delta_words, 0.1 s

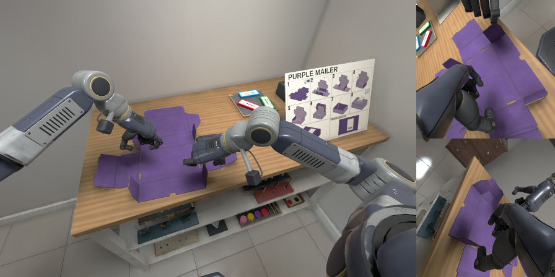R -10 458 327, -7 95 31, -99 -5 -10, 30, tips 16 16 107, 16 78 108, 6 44 74, -10 40 66, -21 39 59. L -217 450 377, -29 95 -8, -91 -31 -29, 30, tips 16 -16 107, 16 -78 108, 6 -43 74, -10 -40 66, -21 -39 60. Base. Head -13 46. Camera 571, 0 72 69, 100 0 0

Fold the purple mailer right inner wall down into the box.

R right 1 up 1 near 4 tipaway 1 ccw 2 tipright 1 open 1t500500500i499500500m500500500r500500500l500500500 L right 1 up 2 away 5 tipnear 1 cw 3 tipleft 2 open 1t500500500i500500500m500500500r500499500l501500500 B500500500
